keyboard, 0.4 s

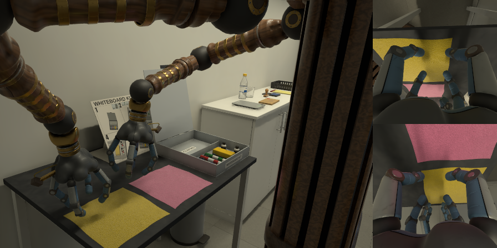R -175 461 903, -11 98 -14, 7 -13 -99, 78, tips 0 -49 179, 49 0 179, 0 48 179, -49 0 179. L -290 504 760, 13 98 16, -98 15 -10, 78, tips 0 49 179, 49 0 179, 0 -48 179, -48 0 179. Base. Camera 560, 2 30 95, 100 -6 0

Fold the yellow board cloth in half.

R> a27 f38 s30 q2 j1 L> a1 f4
